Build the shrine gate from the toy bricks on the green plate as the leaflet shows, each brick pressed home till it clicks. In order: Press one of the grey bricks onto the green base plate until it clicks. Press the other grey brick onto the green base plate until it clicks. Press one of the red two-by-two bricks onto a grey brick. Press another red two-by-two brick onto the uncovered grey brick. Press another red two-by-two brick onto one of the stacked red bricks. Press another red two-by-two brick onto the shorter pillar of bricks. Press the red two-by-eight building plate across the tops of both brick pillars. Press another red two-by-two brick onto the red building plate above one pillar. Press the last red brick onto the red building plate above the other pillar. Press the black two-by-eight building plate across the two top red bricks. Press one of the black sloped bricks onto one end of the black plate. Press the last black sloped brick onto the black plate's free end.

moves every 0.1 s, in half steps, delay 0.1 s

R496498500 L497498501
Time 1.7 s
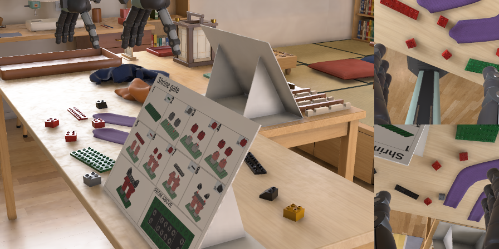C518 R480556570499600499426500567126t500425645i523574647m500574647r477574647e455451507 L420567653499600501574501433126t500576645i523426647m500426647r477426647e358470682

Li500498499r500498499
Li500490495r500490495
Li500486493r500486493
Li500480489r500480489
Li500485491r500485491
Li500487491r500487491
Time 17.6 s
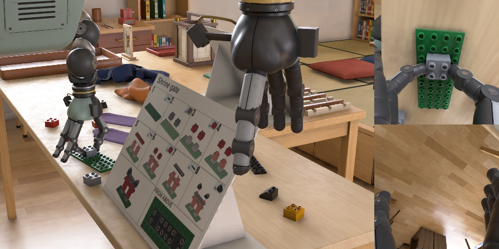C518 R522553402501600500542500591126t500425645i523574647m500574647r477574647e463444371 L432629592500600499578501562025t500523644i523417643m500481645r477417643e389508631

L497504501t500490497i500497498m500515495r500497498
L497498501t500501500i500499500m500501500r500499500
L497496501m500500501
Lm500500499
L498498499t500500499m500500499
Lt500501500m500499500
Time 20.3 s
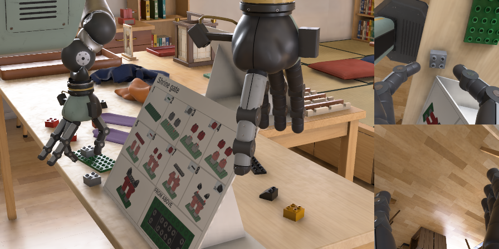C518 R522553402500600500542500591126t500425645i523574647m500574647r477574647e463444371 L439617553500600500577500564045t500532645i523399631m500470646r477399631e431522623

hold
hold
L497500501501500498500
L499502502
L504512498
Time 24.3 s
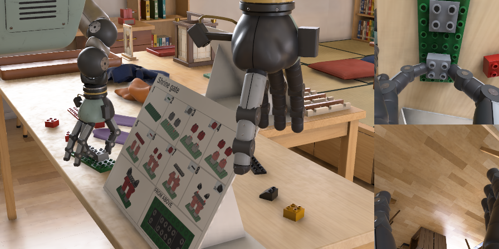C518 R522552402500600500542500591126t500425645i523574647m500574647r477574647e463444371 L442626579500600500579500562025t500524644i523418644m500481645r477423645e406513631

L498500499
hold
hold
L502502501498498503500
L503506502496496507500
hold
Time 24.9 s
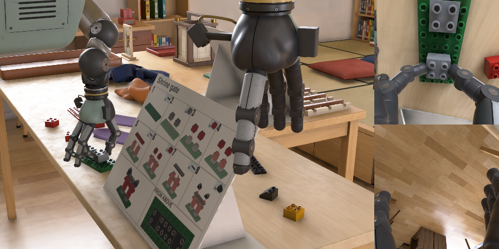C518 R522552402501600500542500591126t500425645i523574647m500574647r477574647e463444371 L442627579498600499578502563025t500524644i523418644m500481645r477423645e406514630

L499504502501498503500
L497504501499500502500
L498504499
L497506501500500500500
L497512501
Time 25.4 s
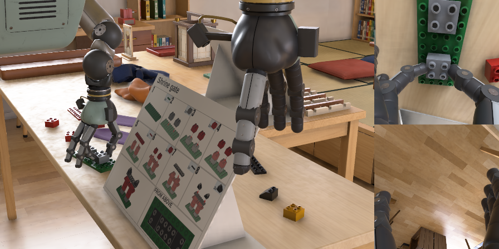C518 R522552402500600500542500591126t500425645i523574647m500574647r477574647e463444371 L443628579496600498577504563025t500524644i523418644m500481645r477423645e408514630

L498516499
L497516501
hold
hold
L497504498t500486495i500501500m500523491
L497498498t500495499m500508498
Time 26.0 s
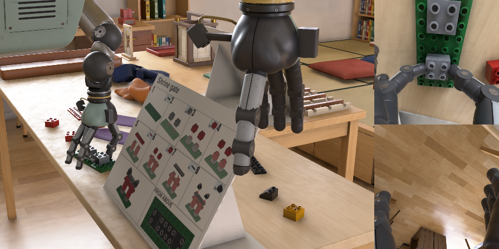C518 R522553402500600500542500591126t500425645i523574647m500574647r477574647e463444371 L443629579496600499577504563025t500523644i523418644m500480645r477423645e408515630

L498498499t500500499i500499500m500500501
L497496501t500500499i500499500m500499500
Lt500500499
Lt500501500m500500499
Lt500502500m500498499
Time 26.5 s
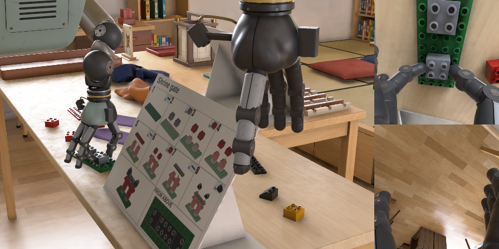C518 R522552402501600500542500591126t500425645i523574647m500574647r477574647e463444371 L443629579496600498577504563029t500525643i523418644m500478646r477423645e408515630

L500500500t500506501i500493496m500493500r500492496
Lt500508501i500489493m500491501r500486492
Lt500505501i500489493m500494501r500486492
L498498499i500490493m500497501r500487491
L499492502i500490492r500490493
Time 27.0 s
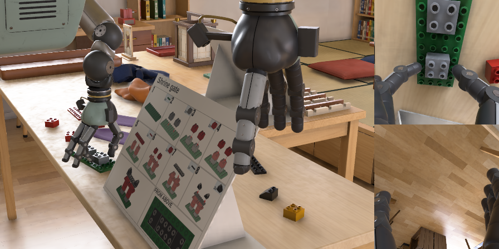C518 R522552402500600500542500591126t500425645i523574647m500574647r477574647e463444371 L443629579496600498577504563043t500531644i523409639m500471646r477412639e408515630

L502484504500504500500i500491493r500492495
L509478508501518498500r500495497e507482504
L515476514501538498500i500496497r500495496e508478505
L530472527501562498500e514474504
L543472537501580498500e518470505
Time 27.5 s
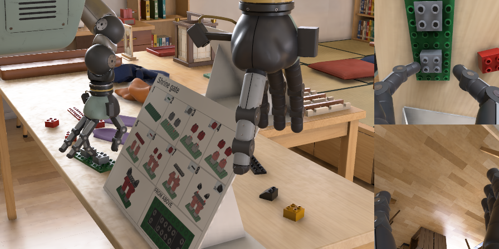C518 R522552402500600500542500591126t500425645i523574647m500574647r477574647e463444371 L445624581497600499586503551044t500532645i523398630m500470646r477400632e409511631

L553474546499590497500r500496496
L556478550499592497500
L550482544500588496500
L538490534500580496500r500498498
L525494523499560497500e513486499
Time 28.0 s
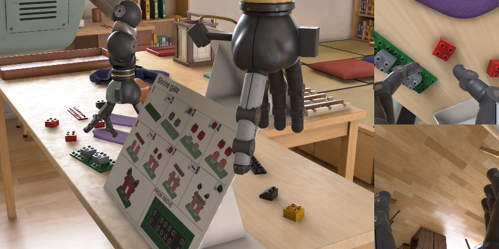C518 R522552402500600500542500591126t500425645i523574647m500574647r477574647e463444371 L459618593499600500596501472044t500532645i523399630m500470646r477400631e413504632

L516496515498542499500
L507498507500520500500
hold
L498500499501500498500
hold
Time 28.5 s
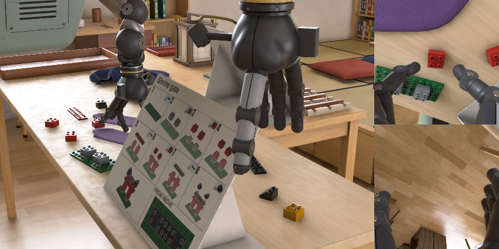C518 R522552402500600500542500591126t500425645i523574647m500574647r477574647e463444371 L463617597499600500582500442044t500532645i523399630m500470646r477401632e415502632

hold
L494510494
L490524489500502500500
L489534488
L489538488500502500500t500499500m500501500
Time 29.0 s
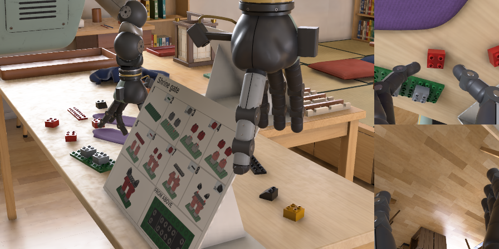C518 R522552402501600500542500591126t500425645i523574647m500574647r477574647e463444371 L462620596500600500581500442044t500532645i523399630m500470646r477401632e415504631

L490536489t500498500m500503500
L494534494t500493499i500501501m500511498r500499499
L497524498t500498500i500499499m500502500r500496497
L497516501t500499500m500502500
Lt500493499i500501500m500510498r500498498
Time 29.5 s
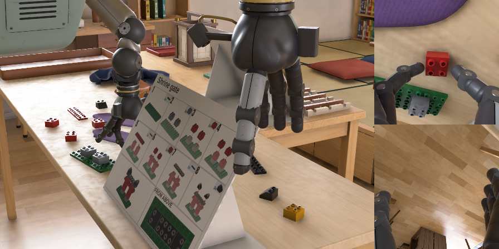C518 R522552402500600500542500591126t500425645i523574647m500574647r477574647e463444371 L461630594500600500581500441034t500528644i523399631m500476645r477401633e417509630

L498502499t500500501i500498498m500499501r500498498
Lt500498500i500498498m500502500r500499499
Lt500492498i500498499m500511497r500503502
Lt500482494i500502501m500525490r500506505
Lt500479493i500505504m500529487r500506505
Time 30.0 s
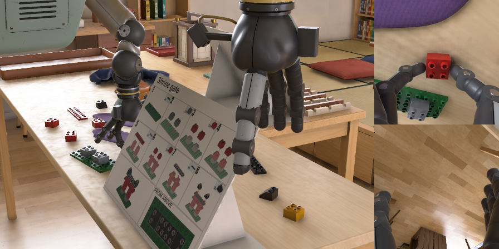C518 R522552402500600500542500591126t500425645i523574647m500574647r477574647e463444371 L461631594500600500581500441029t500526644i523401632m500479646r477399630e418510630

Li500506505r500506505
Lt500480493i500506505m500529487r500506505
Li500507505r500507505
Lr500507504
Lr500505503
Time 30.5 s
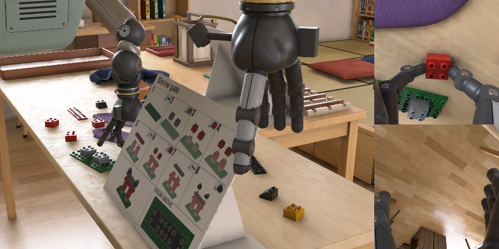C518 R522552402500600500542500591126t500425645i523574647m500574647r477574647e463444371 L461631594500600500581500441025t500524644i523408638m500481645r477408638e418510630

L498496499i500503502r500506503
L497488501i500503502r500507504
L496480500
L488470500500486500500r500505503
L481462500500470500500
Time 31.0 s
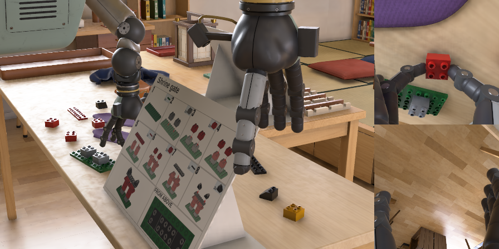C518 R522552402500600500542500591126t500425645i523574647m500574647r477574647e463444371 L461629594500600500581500441025t500523644i523413641m500480645r477418643e417509630

L465462499500452500500e464480508
L449468498500436500500
L440478497502428501500
L436488497501426503500
L436496497499426502500
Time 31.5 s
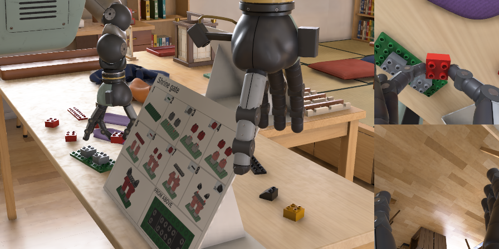C518 R522552402500600500542500591126t500425645i523574647m500574647r477574647e463444371 L450620593500600501599500486025t500523644i523414642m500480645r477420645e405505632

L436500497500426500500
L446502496502430501500
L457506496501436503500
L472508499499454502500e482498498
L482508498499470502500e490498501
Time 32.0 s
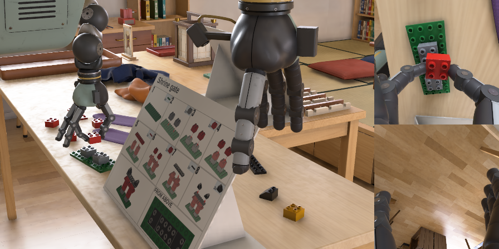C518 R522552402501600500542500591126t500425645i523574647m500574647r477574647e463444371 L435620592498600501586501551025t500523644i523414642m500480645r477420645e390505631

L491506499500484500500e498500499
L494506498
hold
hold
hold
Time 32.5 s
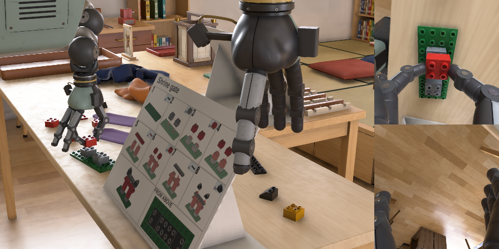C518 R522552402500600500542500591126t500425645i523574647m500574647r477574647e463444371 L433622592498600500578502563025t500523644i523414642m500480645r477420645e389505631

L497500498
L497502498
L496504495
L498506496501500498500
hold
L498504499
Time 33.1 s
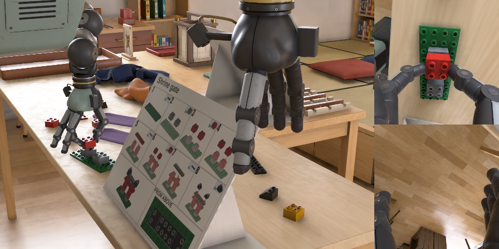C518 R522552402501600500542500591126t500425645i523574647m500574647r477574647e463444371 L432623591498600501578501563025t500523644i523414642m500480645r477420645e389506631

L498504499
L497504501
L497506501
L497512501
L497514501
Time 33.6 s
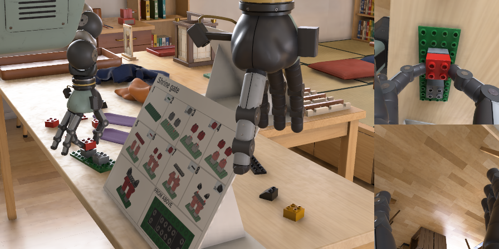C518 R522552402501600500542500591126t500425645i523574647m500574647r477574647e463444371 L432624591498600501578501563025t500523644i523414642m500480645r477420645e389506631

L497516501
hold
hold
L497504501t500485495m500522491
L497498501t500495499m500508498
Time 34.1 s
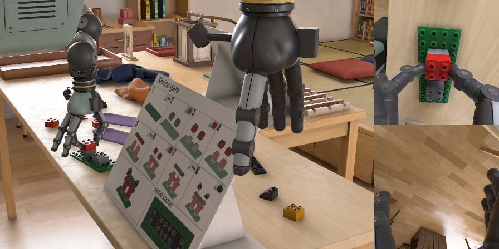C518 R522553402501600500542500591126t500425645i523574647m500574647r477574647e463444371 L432625591498600501578501563025t500523644i523414642m500480645r477420645e390507631

L497498501t500501500m500500501
L497498501m500499500
hold
L498498499t500500499m500500499
Lt500503500m500498500
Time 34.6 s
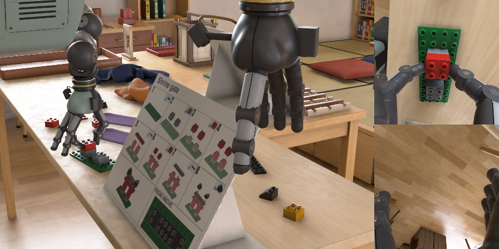C518 R522552402501600500542500591126t500425645i523574647m500574647r477574647e463444371 L432624591498600501578501563030t500525644i523414642m500478646r477420645e389507631

Lt500507500i500495496m500493500r500492496
Lt500508501i500491494m500491501r500487492
Lt500505501i500487491m500494501r500488492
L498498499i500490492r500490493
L498492499i500494495m500499500r500489491
L500482500r500490492
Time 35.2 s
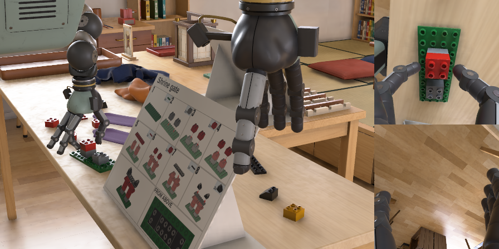C518 R522552402501600500542500591126t500425645i523574647m500574647r477574647e463444371 L432624591498600501578501563044t500532645i523403634m500470647r477408637e389507631

L503474499500506500500i500493494
L511470498500516500500i500496496
L532470494500526500500i500496497
L557476489500532500500
L590488486500534500500
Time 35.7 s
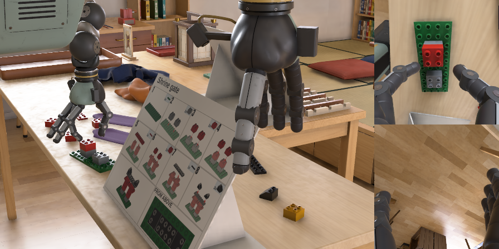C518 R522552402501600500542500591126t500425645i523574647m500574647r477574647e463444371 L436618591499600501584501554045t500532645i523399630m500470646r477398630e391505632

L611498483500536500500e625504497
L622500481500538500500e631502489
L622502481498536499500e618504479
L616502482498536499500e606504473
L609500482499536497500e597502467
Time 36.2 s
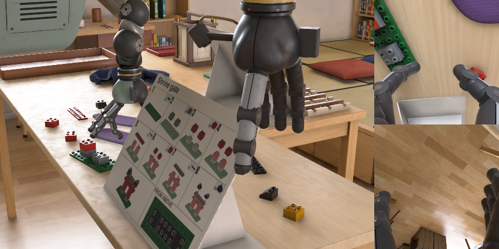C518 R522553402500600500542500591126t500425645i523574647m500574647r477574647e463444371 L466617587499600500598501522045t500532645i523398629m500470646r477398629e421506630

L582500486499534497500e574502469
L558500492499530497500e550498478
L534500496501522498500
L521500497501516498500
hold
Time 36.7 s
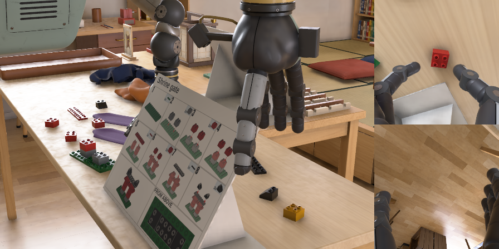C518 R522553402500600500542500591126t500425645i523574647m500574647r477574647e463444371 L487617584500600500600500492045t500532645i523398629m500470646r477398629e440505623

L500498500498502499500
hold
hold
L498512496
L497526491
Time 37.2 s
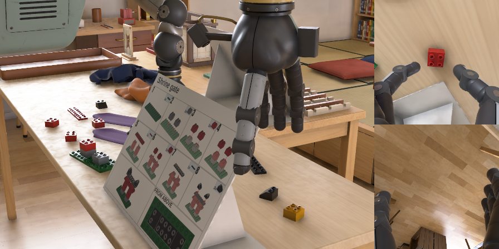C518 R522552402500600500542500591126t500425645i523574647m500574647r477574647e463444371 L489617584500600500599500489045t500532645i523398629m500470646r477398629e441505623

L495536485500502500500
L497538486t500498500m500501500
L497538491500502500500m500503500
L496534495t500493499i500504503m500511498r500503503
L497526498t500497500i500499500m500502500r500499500
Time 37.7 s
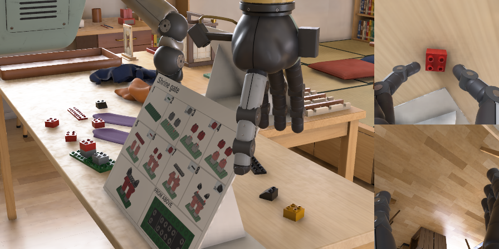C518 R522553402500600500542500591126t500425645i523574647m500574647r477574647e463444371 L488626581500600500599500487043t500531645i523398629m500470646r477398629e443511620

L498516499i500499499m500502500
L497506501t500492499i500501501m500510498r500501501
Lt500499500i500499499m500500501r500499499
Lt500496499i500500501m500504499r500499499
Lt500491497i500503503m500513496r500501501
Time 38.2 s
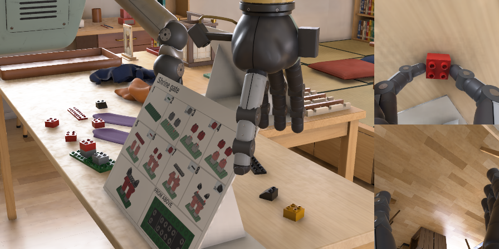C518 R522553402500600500542500591126t500425645i523574647m500574647r477574647e463444371 L488631580500600500599500487029t500526645i523399630m500479646r477399631e444514619

Lt500482494i500506505m500526489r500504504
Lt500479493i500508506m500529488r500507506
Li500507505m500528488r500508506
Li500507505
Li500507504m500529487r500506504
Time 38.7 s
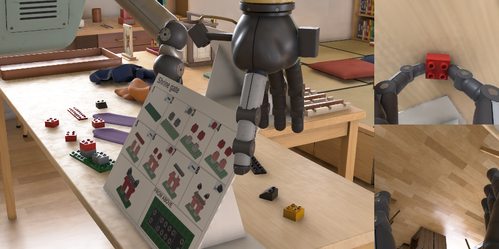C518 R522552402500600500542500591126t500425645i523574647m500574647r477574647e463444371 L488631580500600500599500487025t500523644i523406636m500480645r477405636e444514619

Li500507504r500506504
Li500507504r500507504
L497498501i500507504
L494490501i500507504r500504502
L490482501i500506503r500504502
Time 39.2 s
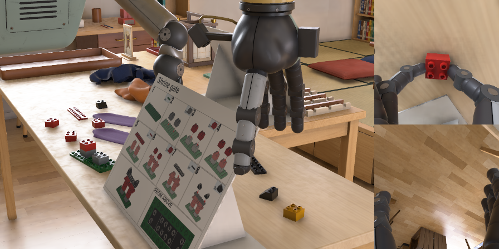C518 R522553402500600500542500591126t500425645i523574647m500574647r477574647e463444371 L488631580500600500599500487025t500523644i523416642m500480645r477415642e444514619

L478476500500494500500r500504502
L464476501500486500500
L443478499500474500500r500503501
L426480500500466500500
L419484500499464502500i500501500r500503501
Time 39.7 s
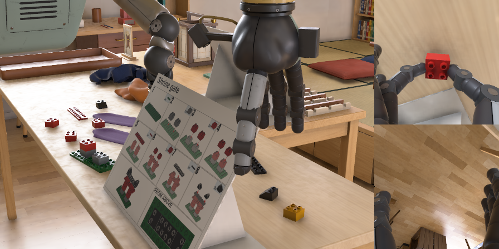C518 R522553402500600500542500591126t500425645i523574647m500574647r477574647e463444371 L481625580500600500600500498025t500523644i523421645m500480645r477419644e437511623

L420488499499464502500e445494522
L418488497499462502500
L419488500499462502500
L419492500499462502500
L422494500499462502500
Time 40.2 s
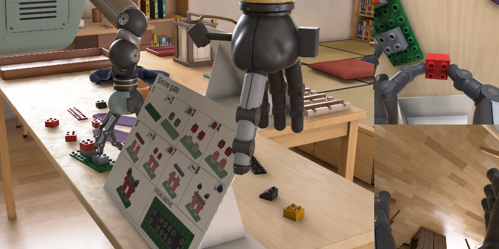C518 R522552402500600500542500591126t500425645i523574647m500574647r477574647e463444371 L459621580499600499594501533025t500523644i523423645m500480645r477422645e420510629

L437496498499466502500
L455500500499470502500
L469504499500476500500
L479504499500484500500
L488504500
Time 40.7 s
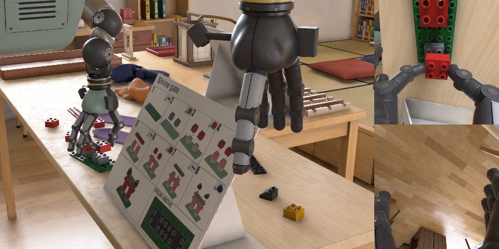C518 R522552402500600500542500591126t500425645i523574647m500574647r477574647e463444371 L444621579499600498580502560025t500523644i523422645m500480645r477422645e406511631

L493504500500498500500
hold
L497502501
hold
hold
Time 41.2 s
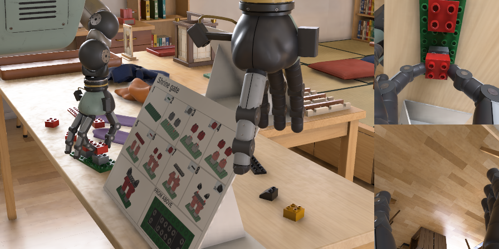C518 R522552402500600500542500591126t500425645i523574647m500574647r477574647e463444371 L442622579499600498578502563025t500523644i523422645m500480645r477422645e404511631

L500502500500498500500
L499504502
L497504501
L498504499
L498504499
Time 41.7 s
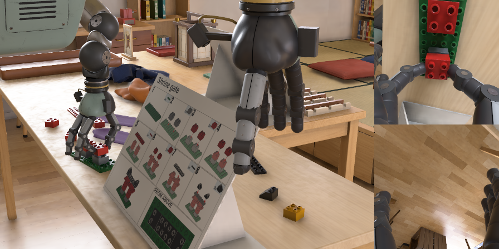C518 R522552402500600500542500591126t500425645i523574647m500574647r477574647e463444371 L442623579499600498577502563025t500523644i523422645m500480645r477422645e405512631

hold
L497506501
L497510501
L497512501
L497514501
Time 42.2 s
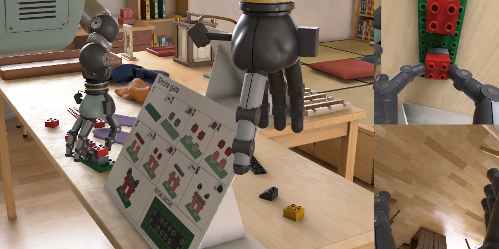C518 R522552402501600500542500591126t500425645i523574647m500574647r477574647e463444371 L442624579499600498578502563025t500523644i523422645m500480645r477422645e405512631

L497512501
hold
hold
L497502501t500490497m500515495e503496502
L497496501t500500501m500501500e504494500
Lt500501500m500499500
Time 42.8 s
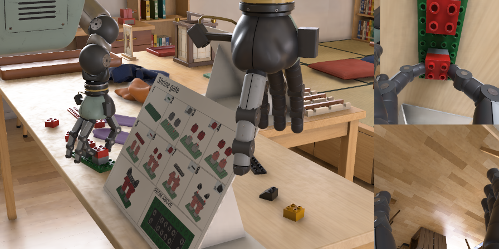C518 R522553402500600500542500591126t500425645i523574647m500574647r477574647e463444371 L442625579499600498577502563025t500523644i523422645m500480645r477422645e405512631

L497496501
Lt500501499
Li500498499m500499500r500498499
Lt500505500i500497499m500495500r500497499
Lt500508500i500486493m500492500r500488493
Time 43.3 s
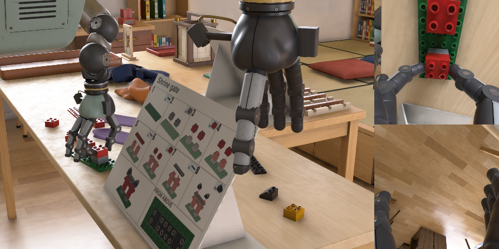C518 R522552402501600500542500591126t500425645i523574647m500574647r477574647e463444371 L442624579499600498577502563030t500525644i523422645m500477646r477422645e405512631

Lt500507501i500483491r500483490
Lt500504501i500484490m500496501r500484490
L498498499i500489492r500487491
L498492499i500493494r500492494
L500484500i500495495r500495496
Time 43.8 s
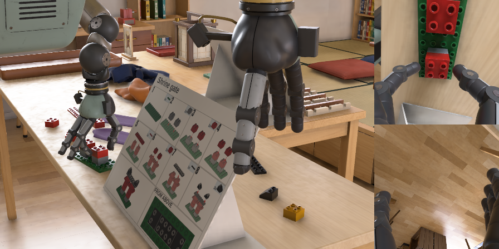C518 R522552402500600500542500591126t500425645i523574647m500574647r477574647e463444371 L442624579499600498577502563045t500532645i523403634m500470647r477403634e405512631

L500474500500504500500i500497497r500497497
L500464500500508500500i500497498
L505448503500514500500i500498498
L517438506500520500500i500496496
L550444515500522500500i500497498
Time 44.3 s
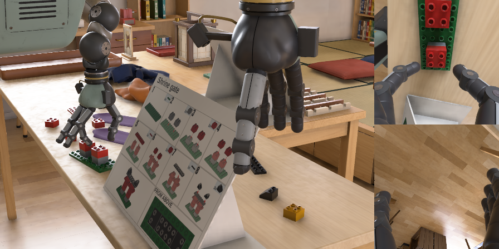C518 R522552402500600500542500591126t500425645i523574647m500574647r477574647e463444371 L443615580499600498581502558045t500532645i523400632m500470647r477398629e404508632

L581462526500522500500e555472500
L600486533502522501500e571480496
L608504536503522499500e576494489
L607514533501522498500i500499499e574500485
L604514534501522498500e570498483
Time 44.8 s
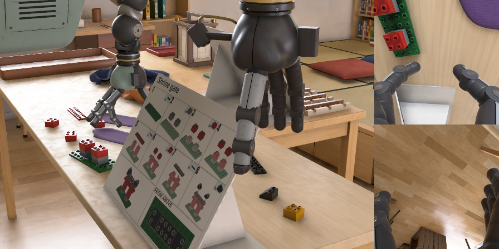C518 R522553402500600500542500591126t500425645i523574647m500574647r477574647e463444371 L465608587498600499592502540045t500532645i523398630m500470647r477398629e418502631

L606514535501522498500
L604514534501522498500
L606514535501522498500
L606514535501522498500
L604514534499522497500
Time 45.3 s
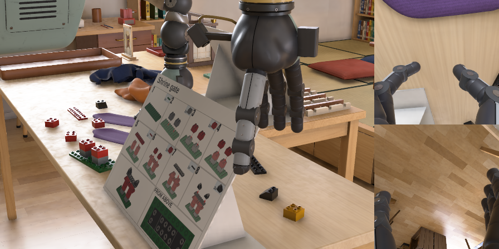C518 R522552402501600500542500591126t500425645i523574647m500574647r477574647e463444371 L495612597498600500598502520045t500532645i523398630m500470647r477398629e439503624

L606514535499522497500
L606514535501520498500
L602514534502520497500
L580510528502520497500
L554506520501518498500
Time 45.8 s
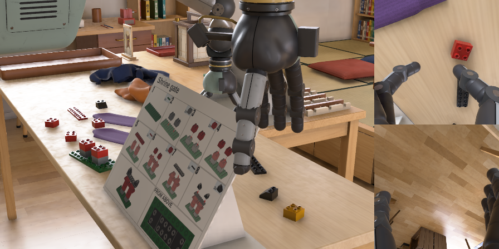C518 R522552402501600500542500591126t500425645i523574647m500574647r477574647e463444371 L524616607499600499600501500045t500532645i523398630m500470647r477398629e461507609

L531504515501514498500
L520502510502510497500
L507500504
hold
L497500501500500500500
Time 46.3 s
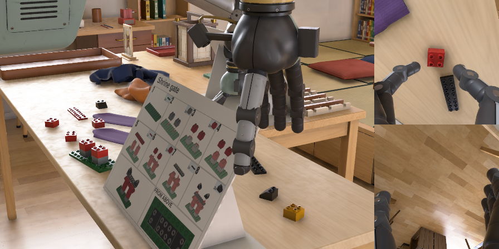C518 R522552402501600500542500591126t500425645i523574647m500574647r477574647e463444371 L534617610500600500599500488045t500532645i523398630m500470647r477398629e469509599

hold
hold
L496510495
L495524490
L494532487
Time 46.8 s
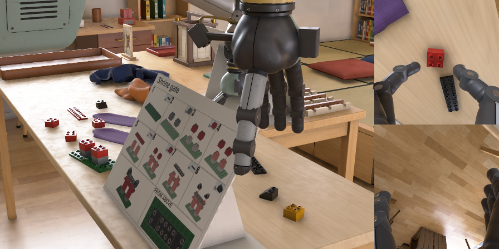C518 R522553402500600500542500591126t500425645i523574647m500574647r477574647e463444371 L534618610500600500599500488045t500532645i523398630m500470647r477398629e469510598

L495532490t500498500i500499499m500502500
L494536491m500504499
L497534493t500493499i500501501m500511498r500502502
L497526498t500497500i500498498m500503500r500499500
L497516501t500496499i500498498m500504499r500500501
